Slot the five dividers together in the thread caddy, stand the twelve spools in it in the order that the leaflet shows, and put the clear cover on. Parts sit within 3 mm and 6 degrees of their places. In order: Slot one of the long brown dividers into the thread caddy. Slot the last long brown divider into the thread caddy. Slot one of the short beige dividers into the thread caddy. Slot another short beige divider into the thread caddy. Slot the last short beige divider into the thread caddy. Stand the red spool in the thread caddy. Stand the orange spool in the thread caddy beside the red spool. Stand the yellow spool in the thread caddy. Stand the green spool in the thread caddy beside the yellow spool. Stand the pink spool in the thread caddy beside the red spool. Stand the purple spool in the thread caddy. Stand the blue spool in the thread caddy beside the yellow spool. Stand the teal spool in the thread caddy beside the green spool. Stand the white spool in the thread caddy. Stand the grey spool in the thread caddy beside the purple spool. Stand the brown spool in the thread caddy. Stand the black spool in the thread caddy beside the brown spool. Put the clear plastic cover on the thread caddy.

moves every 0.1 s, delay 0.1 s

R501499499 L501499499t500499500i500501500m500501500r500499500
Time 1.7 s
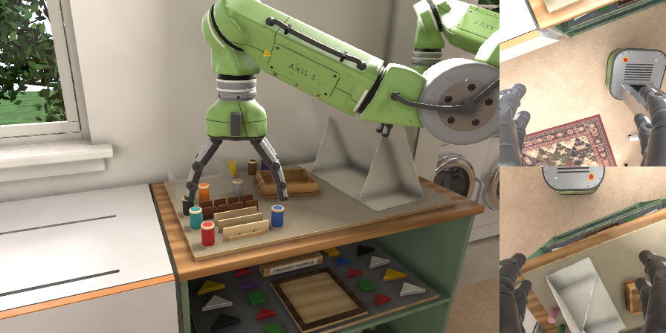C520 R598551457500600500400500499126t518426647i518574647m482574647r482426647e641504395 L494558385500600500600500501126t518574647i518426647m482426647r482574647e565517362

R503498503t500506500i500494500m500494500r500506500 L500504501500503500500t500494500i500506500m500506500r500494500
R507496510501499501500t500512500i500489500m500489500r500511500 L497511505500509500500t500488500i500512500m500512500r500488500
R513493520501497502500t500511500i500489500m500489500r500511500 L494517509500514500500t500489500i500511500m500511500r500489500
R520491531502496502500t500509499i500490499m500490499r500510499 L492521512500517500500t500491500i500511500m500511500r500489500
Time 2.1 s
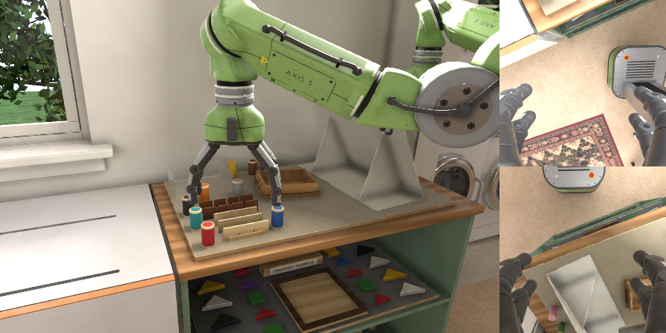C520 R600550460499600500400499498113t518435647i518565647m482565647r482435647e641504396 L493561386500600500600500493113t518565647i518435647m482435647r482565647e564518363

R524489539502495503500t500506500i500489500m500489500r500511500 L492524513501519501500t500494500i500511500m500511500r500489500
R525490543503494504500t500505500i500489500m500489500r500511500 L492524513501520501500t500495500i500511500m500511500r500489500
R526492546504494504500t500505500i500488500m500488500r500512500 L492524513501520500500t500495500i500511500m500511500r500489500
R526494546504495504500t500507500i500489500m500489500r500511500 L492524512501519501500t500493500i500511500m500511500r500489500
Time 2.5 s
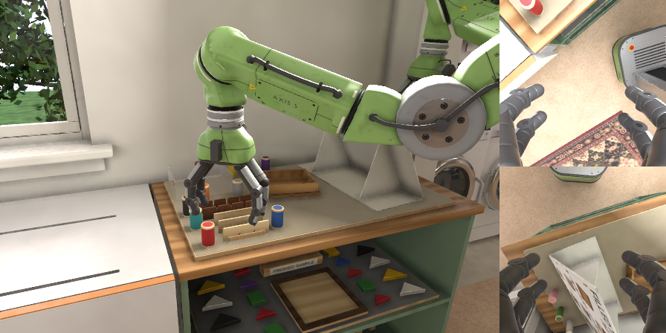C520 R609546477495600503401495490092t518444647i518552647m482552647r482448647e643501405 L489572392500600500594500465091t518556647i518449647m482449647r482551647e560523364

R524498546504495504500t500508500i500489500m500489500r500511500 L492524512501519501500t500492500i500511500m500511500r500489500
R523504547506495504500t500508500i500488500m500488500r500512500 L492524512500520501500t500492500i500511500m500511500r500489500
R520511546507495505500t500509500i500488500m500488500r500512500e509497524 L491524513500520501500t500491500i500512500m500512500r500488500
R516518545508496505500t500509500i500488500m500488500r500512500 L492524513501519501500t500491500i500512500m500512500r500488500e490503506
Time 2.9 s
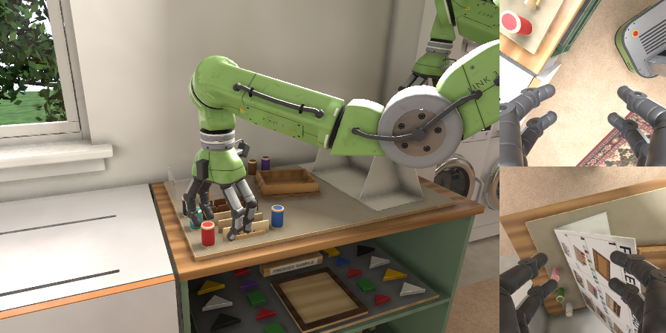C520 R619547498489599508402490482068t518453647i518538647m482538647r482462647e646498418 L486582398500600499580499440069t518546647i518462647m482462647r482538647e556526366

R513522542509496505500t500509500i500488500m500488500r500512500 L493522511501517500500t500492500i500512500m500512500r500488500
R512523539510496504500t500511500i500488500m500488500r500512500 L494518509501515501500t500489500i500511500m500511500r500489500
R509520532509497503500t500512500i500494500m500494500r500506500 L496512506501511501500t500488500i500506500m500506500r500494500
R506514522506498503500t500512500i500495500m500495500r500505500 Lt500488500i500504500m500504500r500496500
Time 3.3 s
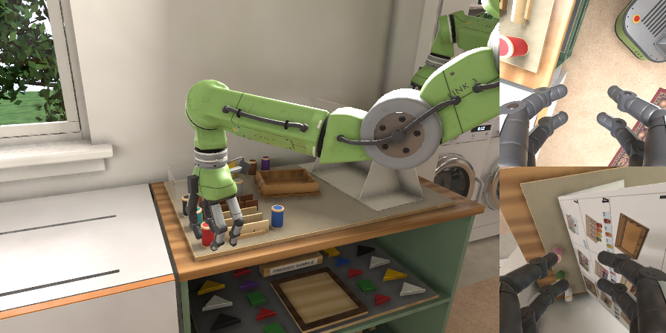C520 R624556516482597517404487474041t518466647i518524647m482524647r482476647e650498428 L482592403500600500563500423042t518534647i518476647m482476647r482524647e552528369

R504508512504499502500t500509500i500499500m500499500r500501500 Lt500497499i500506498m500506498r500494498
Rt500507498i500486496m500486496r500514496 Lt500489496i500519493m500519493r500481493
R501500499502500500500t500502500i500498500m500498500r500502500 Lt500498500i500501500m500501500r500499500
Rt500505499i500494498m500494498r500506498 Lt500491498i500508497m500508497r500492497
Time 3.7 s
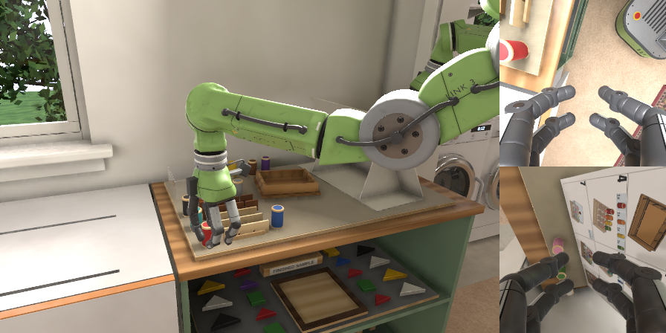C520 R625559521480596521405486472022t518478646i518516645m482516645r482484645e651498431 L482592404500600500562500421019t518522645i518487643m482487643r482513643e551528369

Rt500513496i500486494m500486494r500514494 Lt500501502i500490503m500490503r500510503
Rt500501500i500504501m500504501r500496501
Rt500497502
R501499498
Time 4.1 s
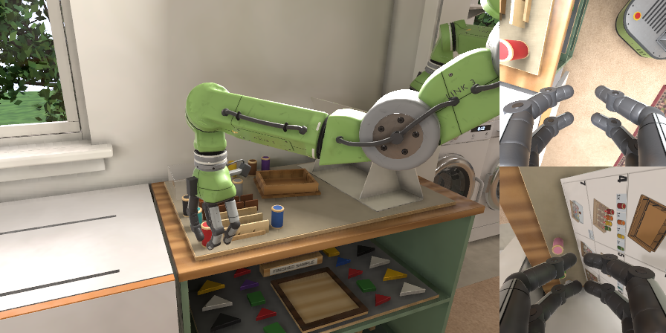C520 R625559521480596521405486472012t518484645i518512644m482512644r482488644e651499431 L482592404500600500562500421025t518522647i518480646m482480646r482520646e551528369

Rt500498501
L502499498
hold
L501499499
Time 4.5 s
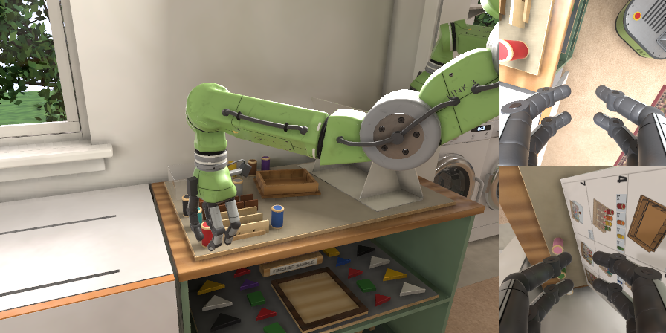C520 R625559520480596522405486472023t518480647i518520647m482520647r482480647e651499431 L482592403500600500562500421028t518522647i518478646m482478646r482522646e552528369

B501501499
B508505490
R501499499 B519513474
B531521458
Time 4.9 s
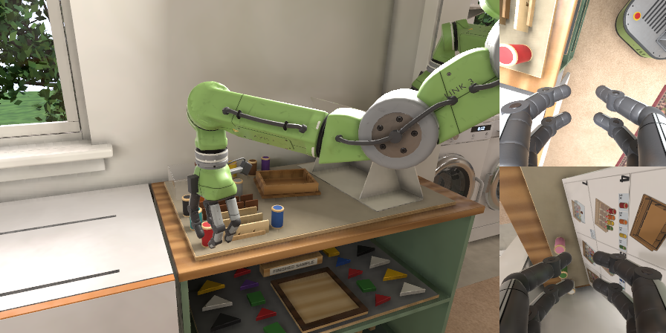C520 R627559521480595522404486474023t518480647i518520647m482520647r482480647e651499431 L482591407500600501560501420028t518522647i518478646m482478646r482522646e551528370

B541527447
B547529441
B547530440
B542527445
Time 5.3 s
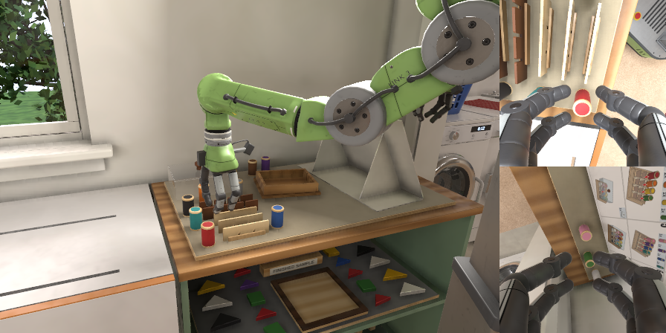C520 R641559533484596525402486487023t518480647i518520647m482520647r482480647e654499441 L482592440500600501549501413028t518522647i518478646m482478646r482522646e546528395

B534522455
B522514470
B509506487
hold
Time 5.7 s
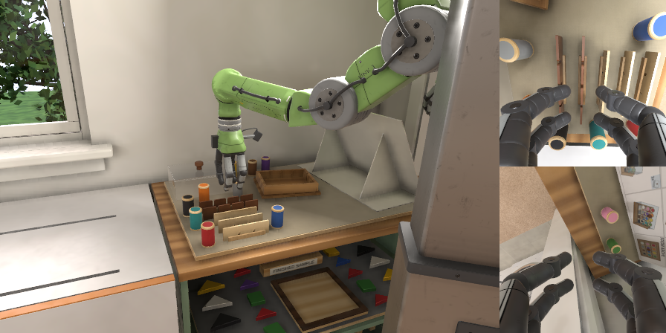C520 R657560545487596526401486501023t518480647i518520647m482520647r482480647e657499449 L487593473500600500537500407028t518522647i518478646m482478646r482522646e544528418

hold
hold
hold
hold
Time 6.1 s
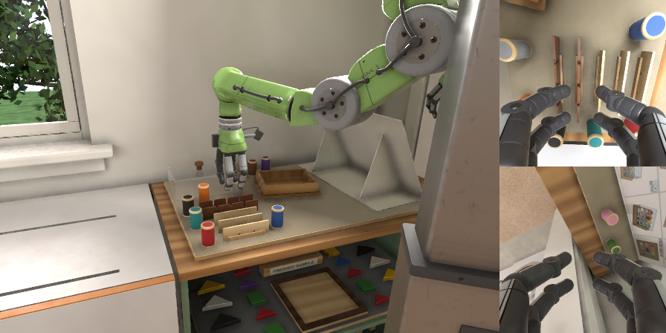C520 R658558542487595527401486501023t518480647i518520647m482520647r482480647e657499449 L488591471500600501537501407028t518522647i518478646m482478646r482522646e544528419

hold
hold
L501498496500500500500
hold
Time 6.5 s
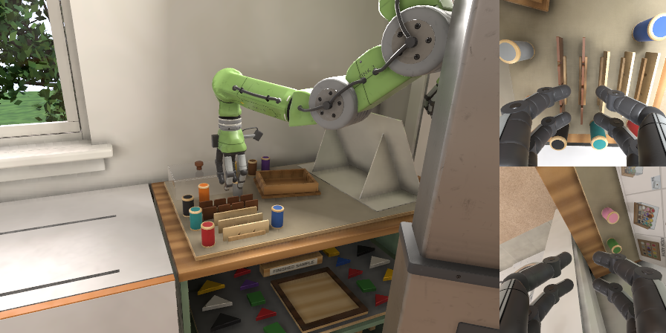C520 R658559544487596526401486501023t518480647i518520647m482520647r482480647e657499450 L487592473500600500537500407028t518522647i518478646m482478646r482522646e544528419

hold
L500507501
L500515502
L500518502
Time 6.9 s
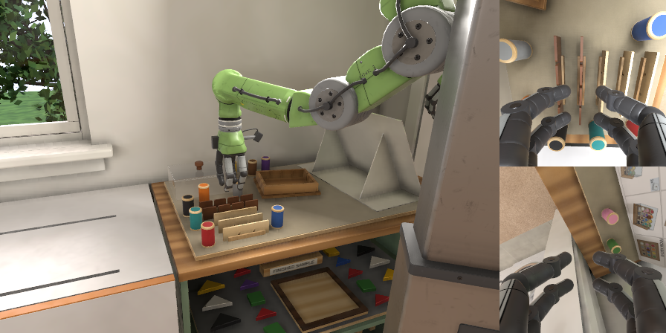C520 R658559543487596526401486501023t518480647i518520647m482520647r482480647e657499450 L487594472500600500536500407028t518522647i518478646m482478646r482522646e544528420

L499516501
L500509499
hold
hold
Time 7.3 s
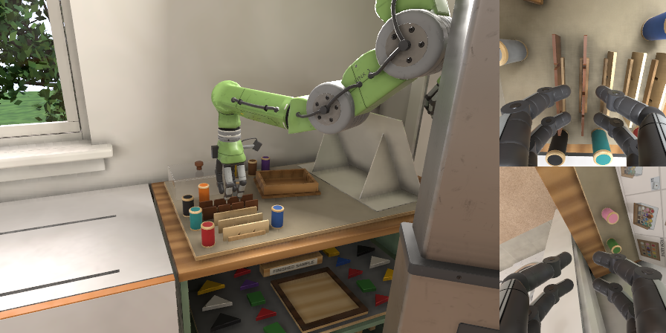C520 R658559543487596526401486501023t518480647i518520647m482520647r482480647e657499450 L487600473500600500537500407028t518522647i518478646m482478646r482522646e543530420

hold
L501506499500501500500t500497499i500502500m500502500r500498500
L501512499t500494499i500504500m500504500r500496500
L501516499t500495500i500504500m500504500r500496500
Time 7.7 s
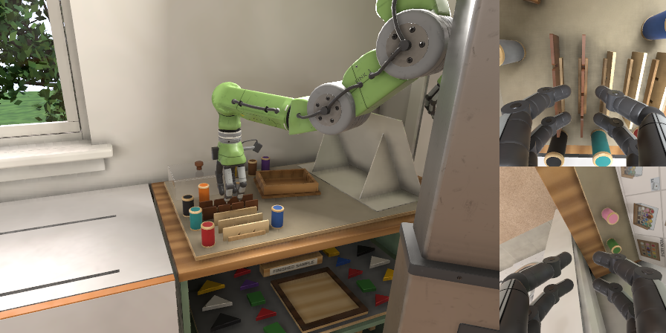C520 R658559543487596526401486501023t518480647i518520647m482520647r482480647e657499450 L487602473500600500536500407025t518521646i518479646m482479646r482521646e543531420

L500516500t500496500i500504500m500504500r500496500
L500515499t500496500i500504500m500504500r500496500
L501512499t500496500i500504500m500504500r500496500
L501507499t500496500i500504500m500504500r500496500
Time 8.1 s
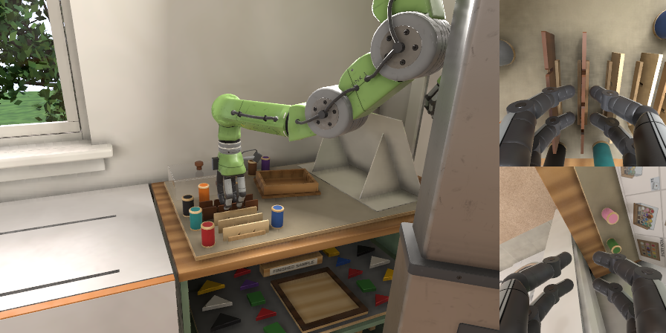C520 R658559543487596526401486501023t518480647i518520647m482520647r482480647e657499450 L487608473500600500536500407014t518514646i518484646m482484646r482516646e542532421

Lt500496500i500504500m500504500r500496500
Lt500496500i500504500m500504500r500496500
Lt500496500i500504500m500504500r500496500
Lt500496500i500504500m500504500r500496500
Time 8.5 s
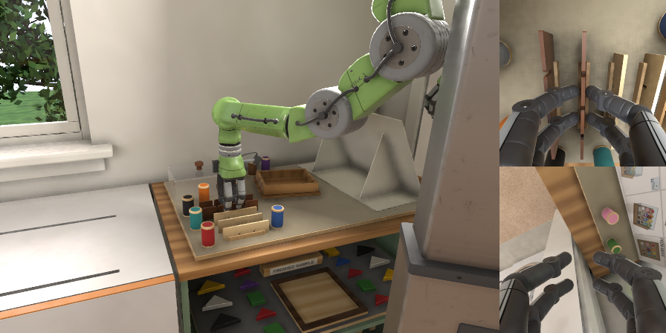C520 R658559543487596526401486501023t518480647i518520647m482520647r482480647e657499450 L487610473500600500536500407005t518509646i518489646m482489646r482511646e542533421

Lt500496500i500505500m500505500r500496500
Lt500501500i500501500m500505500r500495500
L500498498t500499500i500501500m500501500r500499500
L500491499t500491496i500513494m500512494r500488494
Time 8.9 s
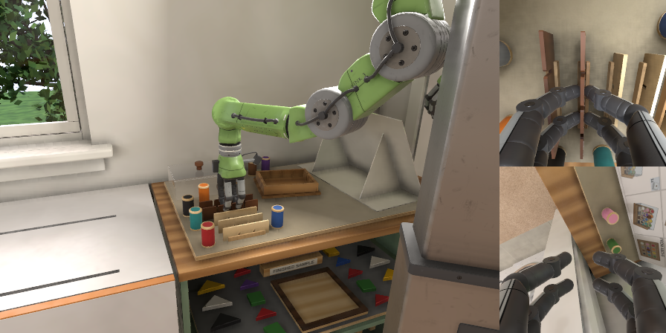C520 R658559543487596526401486501023t518480647i518520647m482520647r482480647e657499450 L487609473500600500536500407002t518509647i518490647m482491647r482509647e542533421

L502482501t500482491i500524487m500523487r500477487
L510471510500501500500t500477486i500532480m500531480r500469480
L519465520500502500500t500478487i500530481m500530481r500471481
L527468529500503500500t500479488r500471482
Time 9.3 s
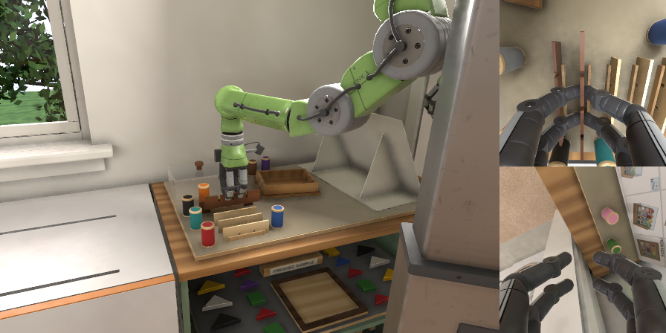C520 R658559543487596526401486501023t518480647i518520647m482520647r482480647e657499450 L490601476500600500535500406000t518506646i518492646m482493646r482507646e543532421

R501499499 L532475536500504500500i500530481
L534485541500504500500
L535492544500505499500
L535498544500505499500e498495526
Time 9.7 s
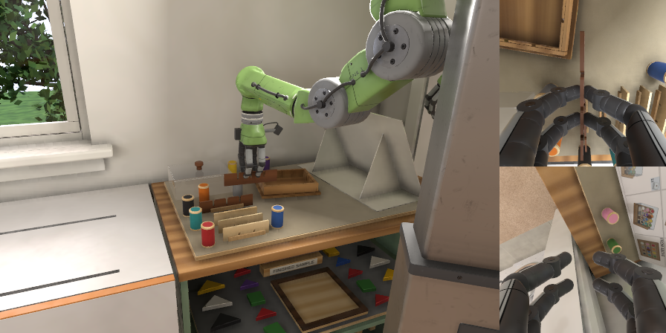C520 R658559543487596526401486501023t518480647i518520647m482520647r482480647e657499450 L503592492499600500530500404000t518506646i518492646m482493646r482507645e544529425

L535500544501505499500e499494528
L535501544501505499500
L535502543501506500500
L533504542501505500500
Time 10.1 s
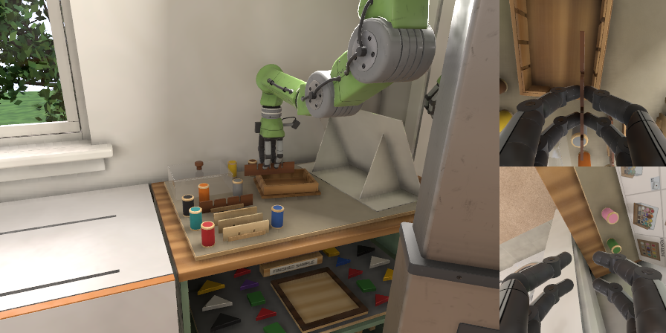C520 R658559543487596526401486501023t518480647i518520647m482520647r482480647e657499450 L518593511500600499522499402000t518506646i518492646m482493646r482507645e544527437

L530507538501505499500
L522510528
L513511517501502500500
L505507507
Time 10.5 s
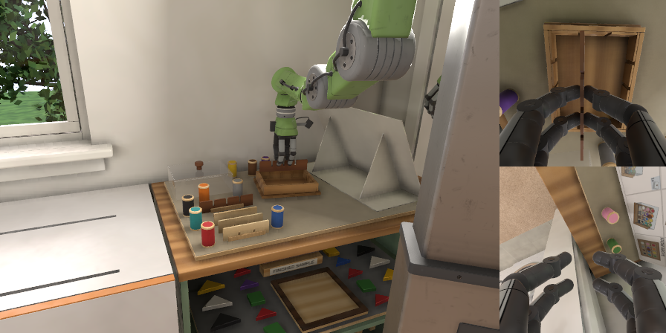C520 R658559544487596526401486501023t518480647i518520647m482520647r482480647e657499450 L529596525500600499516499401000t518506646i518492646m482493646r482507645e545525450

hold
hold
hold
L500497497503500496500
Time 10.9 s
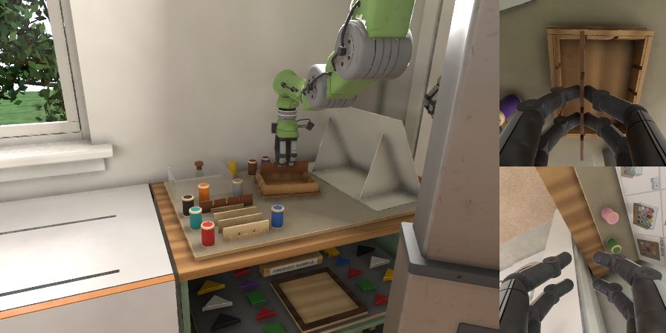C520 R658559543487596526401486501023t518480647i518520647m482520647r482480647e657499450 L529598526500600499516499401000t518506646i518492646m482493646r482507645e545525451

L500497496505501493500
L500500496
L500502498501500498500
L500503498500500499500
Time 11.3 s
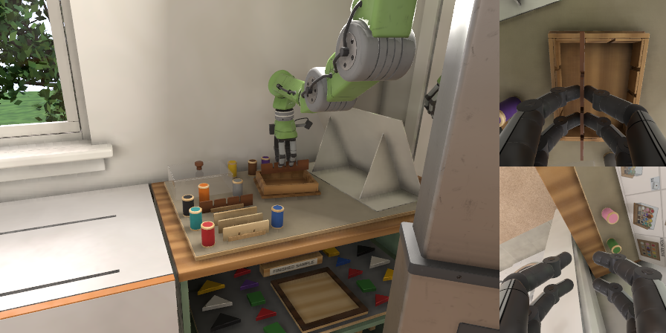C520 R658559543487596526401486501023t518480647i518520647m482520647r482480647e657499450 L529598526506600504515503401000t518506646i518492646m482493646r482507645e544526448

L500503498500500499500
L501503499
L500501500
L499501500
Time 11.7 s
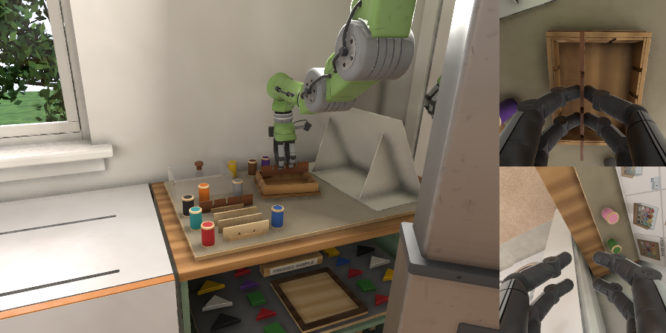C520 R658559544487596526401486501023t518480647i518520647m482520647r482480647e657499450 L529599526507600503515502401000t518506646i518492646m482493646r482507645e544527449

L498502498
L500502497500500501500
L501502497500500502500
L501501499500500503500
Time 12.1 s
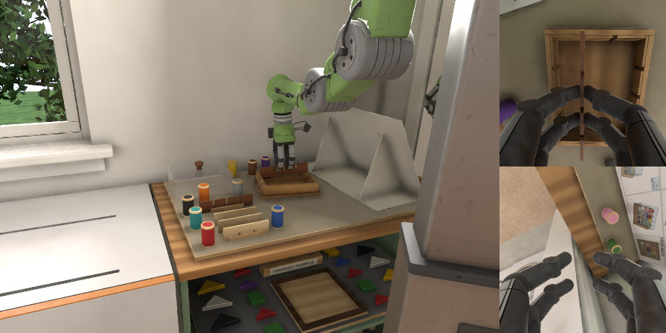C520 R658559543487596526401486501023t518480647i518520647m482520647r482480647e657499450 L529600526507600503515502401000t518506646i518492646m482493646r482507645e544527449

L501500500
L501500500500500502500
L502501499500500503500
hold
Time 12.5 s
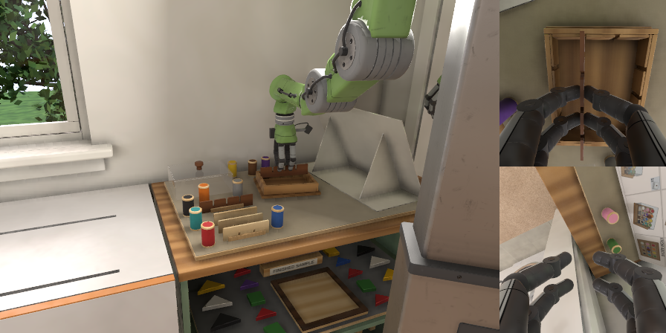C520 R658559543487596526401486501023t518480647i518520647m482520647r482480647e657499450 L529601526503600503515503401000t518506646i518492646m482493646r482507645e545527449

hold
hold
L501503499
L501507499
L501509499
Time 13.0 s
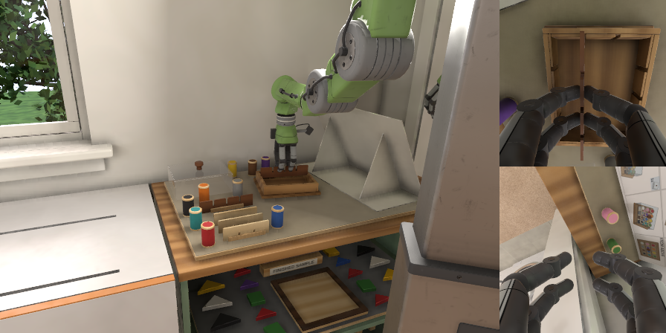C520 R658559543487596526401486501023t518480647i518520647m482520647r482480647e657499450 L529602526502600503515503401000t518506646i518492646m482493646r482507645e545528449

L500509499500500500500
L500508498
L501505499
L501503498
